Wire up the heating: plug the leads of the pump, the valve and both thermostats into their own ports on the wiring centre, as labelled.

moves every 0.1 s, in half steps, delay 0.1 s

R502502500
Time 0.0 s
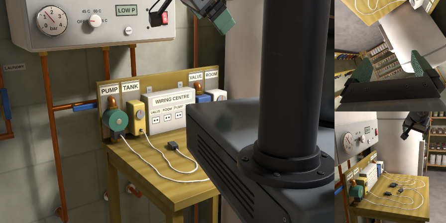C518 R527509445556565551460468586094e549421375

R502504502
R505512503e483514507
R505520503e483524507
R504528501e483534507
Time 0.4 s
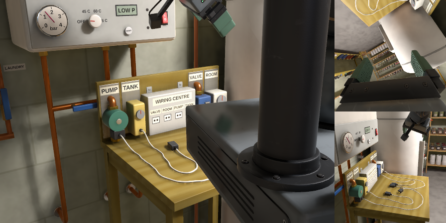C518 R527512445556565551460468586094e549423375

R502536502e483540507
R502546502e481546509
R503552504e477548511
R503552504e477548511
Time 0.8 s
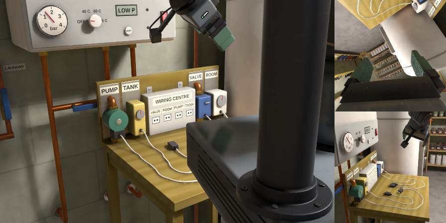C518 R527522445556565551459468586094e548432375

R502548502e481546509
R502542502e485546506
R504542501e484546504
R504544501e485546506
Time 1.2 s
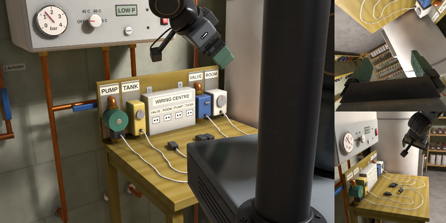C518 R527531445556565551460468586094e548441376

R502544502e483546507
R502542502e485546506
R502544502e485546506
R504542501e485546506
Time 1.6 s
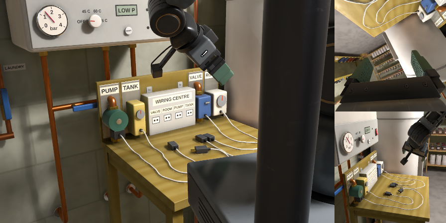C518 R527540445556565551460468586094e548450376

R502544502e483546507
R502544502e485546506
R503546504e483548507
R503542504e486546504
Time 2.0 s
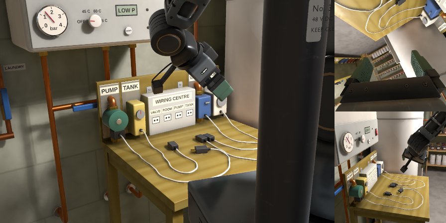C518 R527549445556565551460468586094e548459376

R502542502e486546504
R502544502e485546506
R504544501e485546506
R504544501e485546506
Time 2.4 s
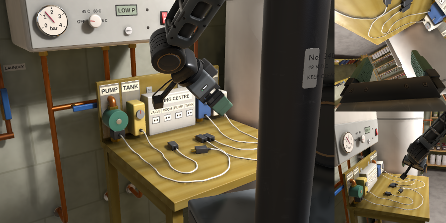C518 R527557445556565551460468586094e548468376

R502544502e485546506
R502546502e485546506
R502544502e485546506
R502542502e486546504
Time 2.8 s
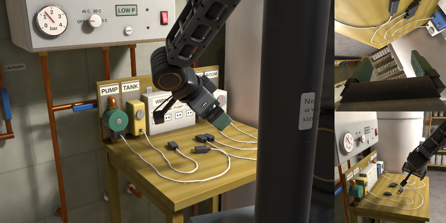C518 R527566445556565551460468586094e548477376

R502544502e486546504
R502542502e486546504
R502534502e490544501
R502526502e492538499
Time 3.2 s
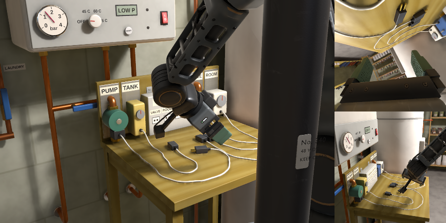C518 R527575445556565551460468586094e548486375

R502518502e488524504
hold
hold
R503506504501502504500
R501506508501506508500
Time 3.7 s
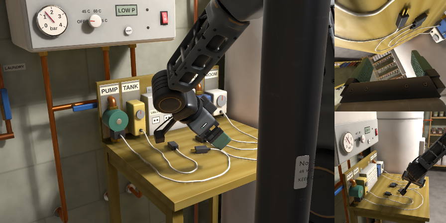C518 R527576445556565551460468586094e549489375

R500504516500510516500
R501506522501514522500
R500506526502518528500
R498508529502520530500
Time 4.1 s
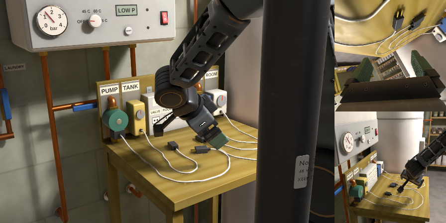C518 R527577448552572547472462588094e549489376

R498508531505520532500
R498508531505522532500
R496508529503522532500
R496510529503520534500
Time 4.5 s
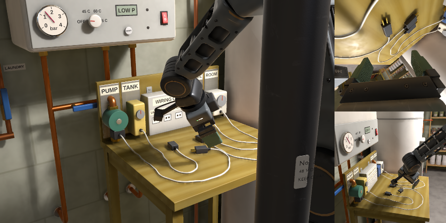C518 R526578455541581542496456590094e550489379

R496508529503520534500
R498508529503522532500
R496510527503522532500
R496510527505520532464
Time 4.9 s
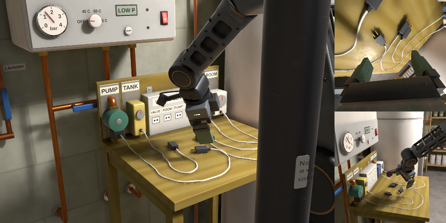C518 R525579461526588539521456587094e552490381

R498510527505520532500
R498510527503522532500
R498508525503522532500
R496508525503520532500
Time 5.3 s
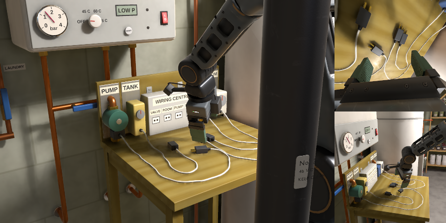C518 R524581466511592539545461580087e553490383

R498510525503520532500
R498512525503522534500
R497510523505522534500
R499510522505520532500
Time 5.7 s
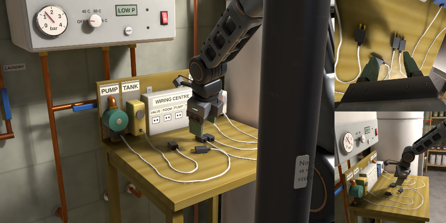C518 R523583472493591542568474569058e554491386

R500510524503520532500
R499512522503520532500
R501512520502520528500
R504512516502516524500
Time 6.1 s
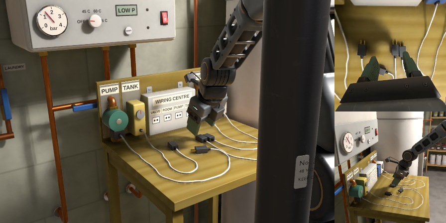C518 R522584476481587546580487559058e555492389

R506510513501512518500
R507508507502508512500
R507508503501504506500
R506506501
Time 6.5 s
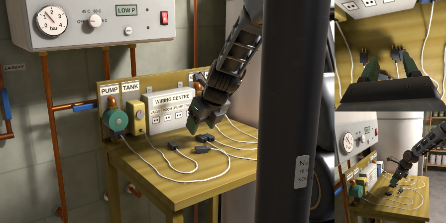C518 R522585478474584549586496552058e555492390

hold
hold
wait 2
R506508501
R506510501
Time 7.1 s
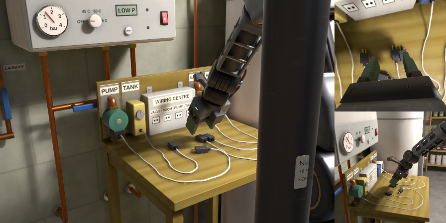C518 R522585478474584549586496552058e555492390

hold
hold
hold
R507512505
R503518510
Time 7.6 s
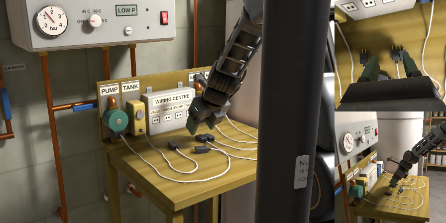C518 R522586478474584549586496552058e555492391

R502524512
R500526512
R499528510
R501526508
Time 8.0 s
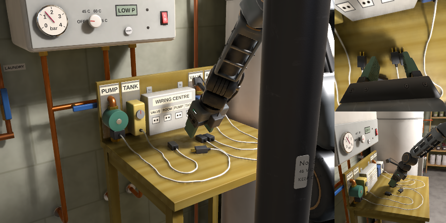C518 R521590481474584549586496552058e553494395

R505522505
R511516504
R517514506
R524514511
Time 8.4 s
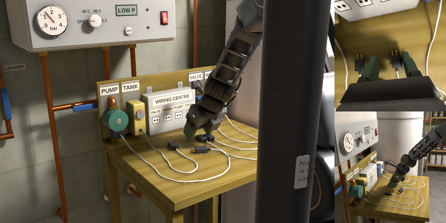C518 R521592482475583549585496552058e553495397

R526512512500500502500
R526512512
R522510509
R517506506
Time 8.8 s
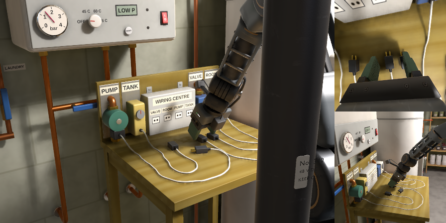C518 R525592484474583550585496552058e555496398

R510500499
R507496491498500500480
R504494483496500503500
R501498478495500505500
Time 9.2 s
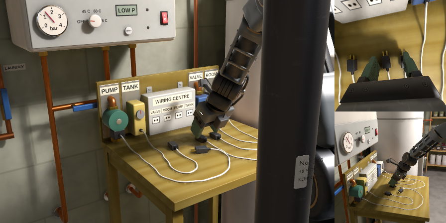C518 R526590483474583548586497552058e555495396

R499502480497500505500
R500502488498500502500
hold
R506506497
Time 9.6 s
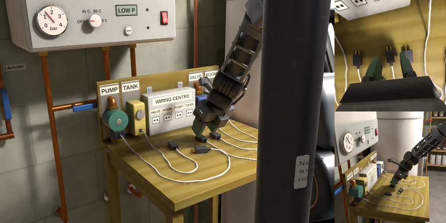C518 R525589480472584547586499552038e556494394

hold
hold
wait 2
R504510501
R502516502
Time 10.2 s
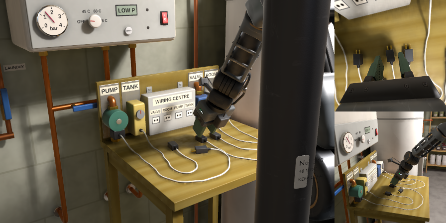C518 R525589480472584547586499552038e556494394

R503522504
R503526504498500500500
R503526504
R502524502500500500492
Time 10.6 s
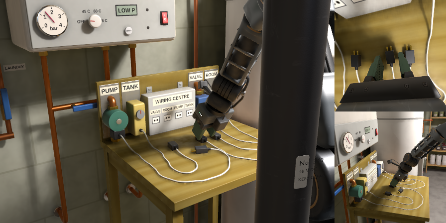C518 R524593481472584547586500552038e555495397

R502520502
R504514501
hold
hold
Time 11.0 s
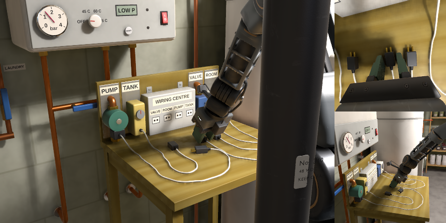C518 R524595481472584547586499552030e554496398

R504508499500500500470
hold
hold
hold
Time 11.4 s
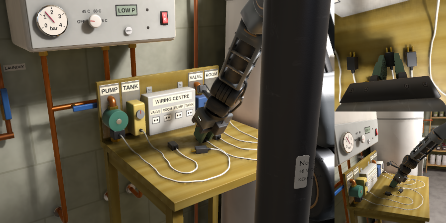C518 R524595481472584547586499552020e554496398

hold
hold
R504502499
R502494500
R497482505
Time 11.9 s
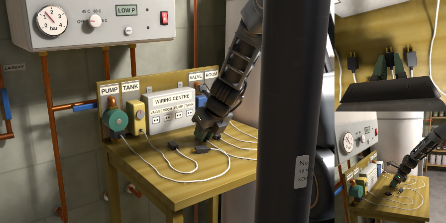C518 R524593481472584547586499552020e554495397

R487474510
R472472518
R457474524
R446482532
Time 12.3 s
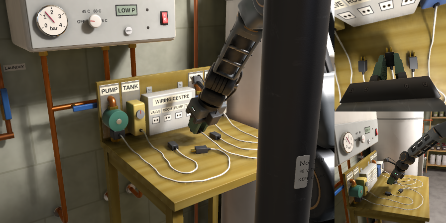C518 R516586486473584547586499552020e553495397

R443490537500498502500
R451498536
R464500530
R481500521
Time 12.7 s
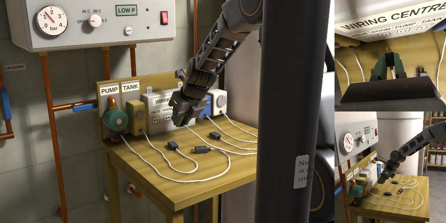C518 R506585492472584547585500552020e548499402

R492502513
hold
hold
hold
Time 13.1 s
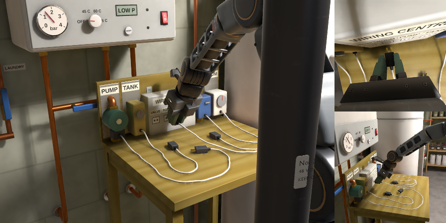C518 R505584494472584547585500552020e547500403

hold
hold
R506504501
hold
R506504501
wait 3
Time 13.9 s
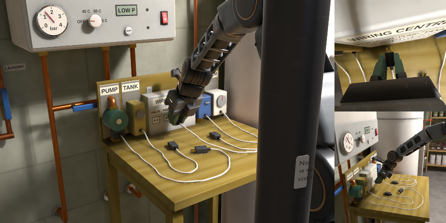C518 R505585494472584547585500552020e547500403

R501502504
R499502508
R496502513
R496502515500502500500
R496502513
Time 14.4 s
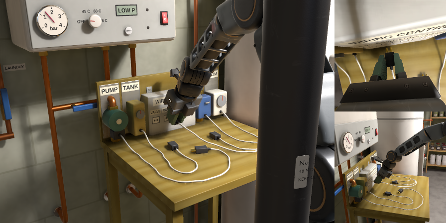C518 R504584496472584547586500552020e546501404

R496502513
R496504515
R494506517502500500500
R494506517
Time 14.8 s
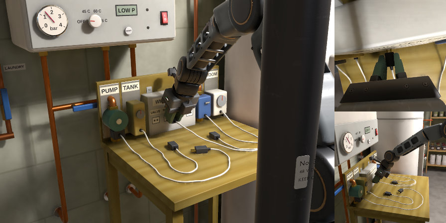C518 R502584498472584547586499552020e545503406

R493508519502500502500
R494508517
R493508519
R493508521
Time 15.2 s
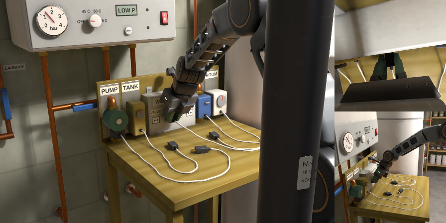C518 R502584499472584547585500552020e544504407

hold
hold
R494508515
R497506510
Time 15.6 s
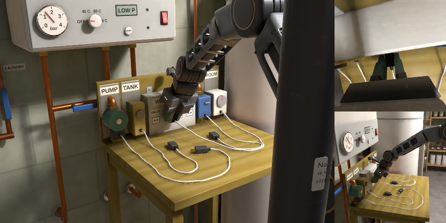C518 R502584499472584547585500552020e543505409

R501506504502500500500
R504504499
R506504499
hold
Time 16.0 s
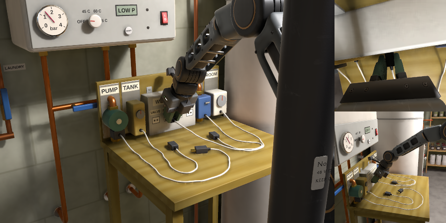C518 R502584499472583548585499552020e544504407

hold
R506504501498500500510
R506504501498500500503
R504504501500500500513
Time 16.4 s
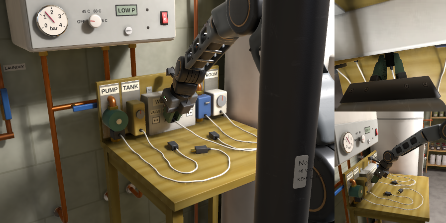C518 R501584499472584547585499552025e545503406

hold
R506502501
hold
hold
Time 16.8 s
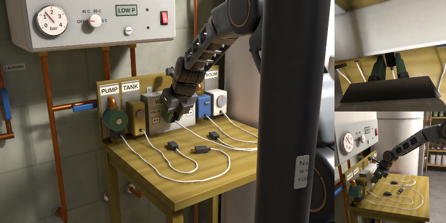C518 R502584499473584548585499552033e545503406

hold
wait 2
R506498499
R508490497498498502500
R509482491498492502500
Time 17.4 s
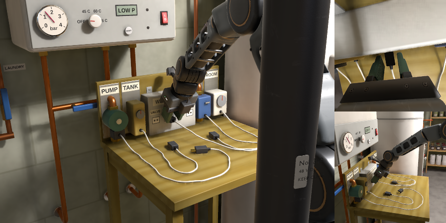C518 R502583499472584547585499552033e546502406

R512476486500486500500
R515476480500478500500
R520480473500472500500
R527492464498468500500
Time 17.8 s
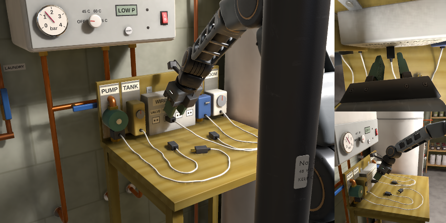C518 R505577493464584541574499567033e549499402

R532500459498464498506
R534506457500462498500
R536508454500462500500
R535510452500464502500
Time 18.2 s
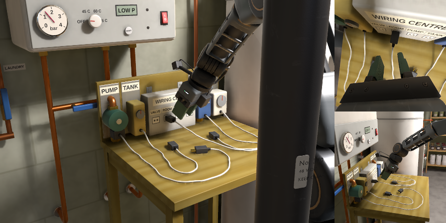C518 R511577484456584531556499583039e554496397

R535510452498464500500
R535510452498462498500
R534510455500462500500
R532514459500464500500
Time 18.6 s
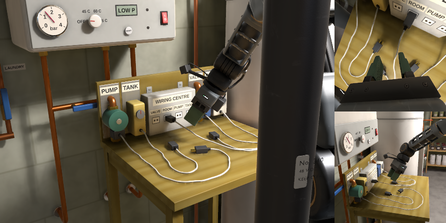C518 R519579473448584516528499596039e558494394

R529516463498464498500
R527518466498464498500
R524520468500464500500
R521518475500466500500
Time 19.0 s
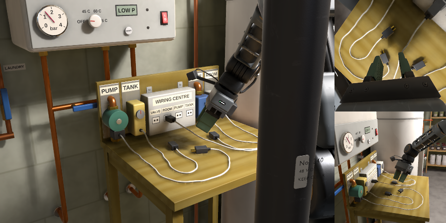C518 R524582466446584503505499600039e560494395

R517516479498472500500
R514512486498480500500
R511508490500488500500
hold
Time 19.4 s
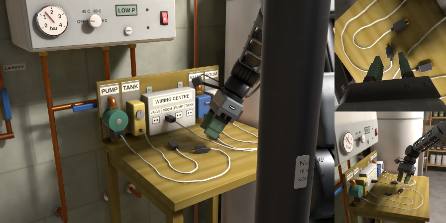C518 R526584462447584494489500599039e560495397

R502504500
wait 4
R500502502
hold
R500502502
hold
hold
R500506502
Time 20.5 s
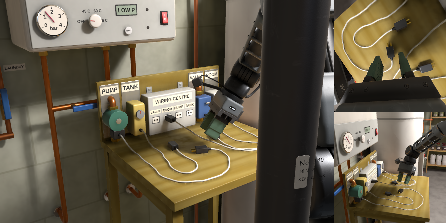C518 R526584462447584494489500599039e560495397

R498512500
R494522501500498500500
R492530499
R490534499
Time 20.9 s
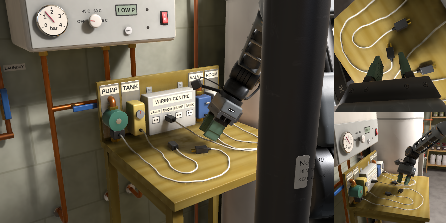C518 R525588462447584494488500599039e559496399

R490532499
R492528499
R494522501500500500490
R498516500
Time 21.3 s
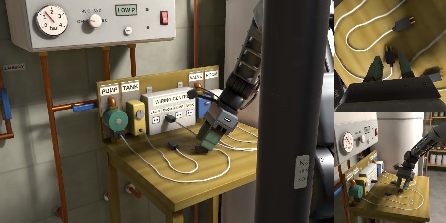C518 R522593462447584494488500599039e558497402

R500510500
hold
R502504502
R502504502500500500471
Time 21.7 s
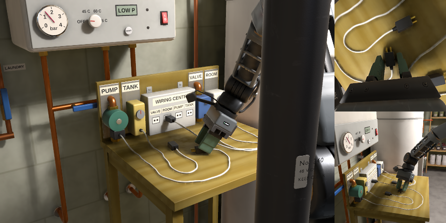C518 R522595462447584494488499599029e558498402

hold
hold
hold
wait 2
R500496502
